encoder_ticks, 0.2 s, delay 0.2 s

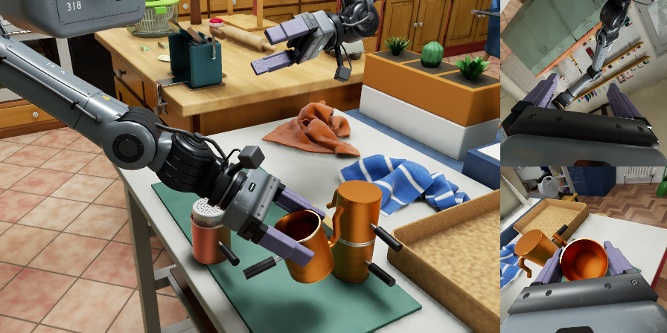R joints 85 36 -119 72 3 -11 -69, 770 -194 954, 82 35 -46, 32 -94 -14, 73. L joints 79 25 -73 61 -70 64 -21, 543 10 1143, -40 -90 -16, 58 -38 72, 94. Torso joints 434. Base. Camera 1038 -688 1368, -53 70 -47, 79 61 0
3013,2453,692,2862,2079,1925,1268,73,2951,2333,1213,2739,1254,2775,1805,94,434,0,0,2048

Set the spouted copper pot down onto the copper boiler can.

2963,2533,681,2983,2341,1929,1165,59,2950,2332,1207,2735,1255,2778,1801,94,437,0,0,2048
